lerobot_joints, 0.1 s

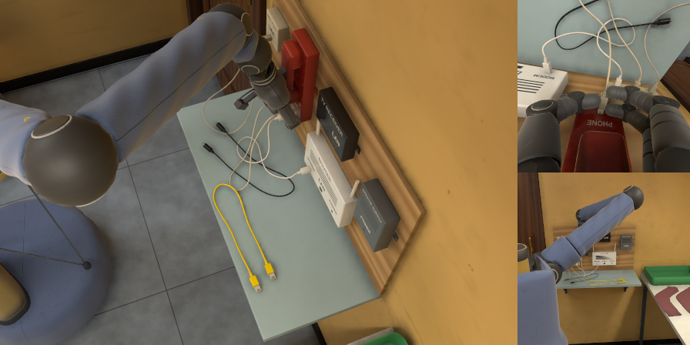R joints 9 123 -15 118 -55 13 52, 587 -679 159, 32 -8 -94, 35 94 4, 6, tips 0 -16 159, 15 13 160, -15 13 161. Torso joints 566. Base. Camera -102 -1177 1238, 41 34 -85, 64 -77 0
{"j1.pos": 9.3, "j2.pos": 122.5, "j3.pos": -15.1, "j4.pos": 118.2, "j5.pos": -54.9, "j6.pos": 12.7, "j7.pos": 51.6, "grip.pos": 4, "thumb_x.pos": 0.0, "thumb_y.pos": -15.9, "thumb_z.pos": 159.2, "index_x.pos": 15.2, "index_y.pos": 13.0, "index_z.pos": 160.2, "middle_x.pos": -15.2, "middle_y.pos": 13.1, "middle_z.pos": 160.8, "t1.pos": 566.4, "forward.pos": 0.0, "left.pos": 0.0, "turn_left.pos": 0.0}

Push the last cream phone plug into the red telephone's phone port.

{"j1.pos": 9.0, "j2.pos": 122.4, "j3.pos": -15.0, "j4.pos": 118.0, "j5.pos": -54.9, "j6.pos": 12.6, "j7.pos": 51.6, "grip.pos": 0, "thumb_x.pos": 0.0, "thumb_y.pos": -10.9, "thumb_z.pos": 156.3, "index_x.pos": 15.2, "index_y.pos": 10.8, "index_z.pos": 158.4, "middle_x.pos": -15.2, "middle_y.pos": 8.6, "middle_z.pos": 158.5, "t1.pos": 566.4, "forward.pos": 0.0, "left.pos": 0.0, "turn_left.pos": 0.0}
